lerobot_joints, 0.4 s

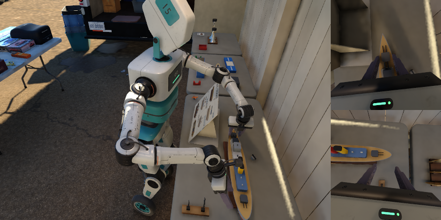R joints 71 72 -78 99 -106 61 22, 544 -396 180, 42 6 -91, 14 -99 0, 68. L joints 78 1 -93 56 -105 100 160, 511 82 113, -9 34 -93, 97 25 0, 48. Torso joints 392. Base. Camera 479 -948 1016, -30 73 -61, 92 38 0
{"right_j1.pos": 71.1, "right_j2.pos": 71.8, "right_j3.pos": -78.0, "right_j4.pos": 99.1, "right_j5.pos": -105.5, "right_j6.pos": 61.3, "right_j7.pos": 21.7, "right_grip.pos": 53, "left_j1.pos": 77.6, "left_j2.pos": 1.2, "left_j3.pos": -93.1, "left_j4.pos": 56.2, "left_j5.pos": -105.3, "left_j6.pos": 100.1, "left_j7.pos": 160.2, "left_grip.pos": 38, "t1.pos": 391.9, "forward.pos": 0.0, "left.pos": 0.0, "turn_left.pos": 0.0}

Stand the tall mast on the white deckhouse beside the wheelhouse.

{"right_j1.pos": 70.4, "right_j2.pos": 71.8, "right_j3.pos": -78.2, "right_j4.pos": 106.6, "right_j5.pos": -114.7, "right_j6.pos": 67.2, "right_j7.pos": 46.0, "right_grip.pos": 53, "left_j1.pos": 83.1, "left_j2.pos": 3.5, "left_j3.pos": -92.7, "left_j4.pos": 58.0, "left_j5.pos": -104.8, "left_j6.pos": 102.3, "left_j7.pos": 148.8, "left_grip.pos": 38, "t1.pos": 391.8, "forward.pos": 0.0, "left.pos": 0.0, "turn_left.pos": 0.0}
